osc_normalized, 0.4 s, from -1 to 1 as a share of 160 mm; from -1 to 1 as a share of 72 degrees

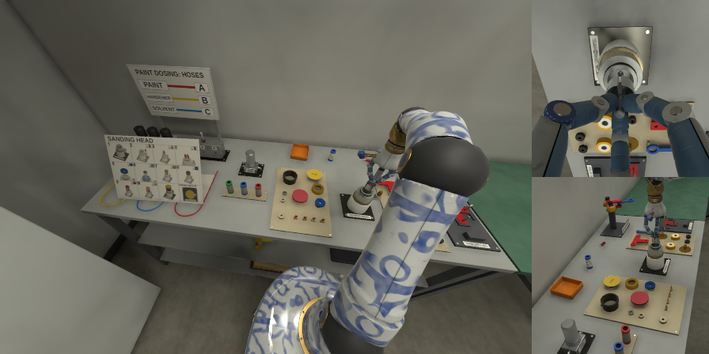R 537 -185 1051, 0 -1 -100, 86 -51 0, 5, tips 0 -11 145, 8 5 144, -9 5 145. Base. Head 9 47. Camera 19 163 1563, 67 10 -73, 15 -99 0

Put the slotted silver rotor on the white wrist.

[0.003, 0.003, -0.062, -0.009, 0.012, -0.025, 1.00, 0.000, 0.000, 0.000, 0.000, 0.000, 0.000, -0.005, -0.006, -0.001, 0.000, 0.000, 0.000, 0.000, 0.000]
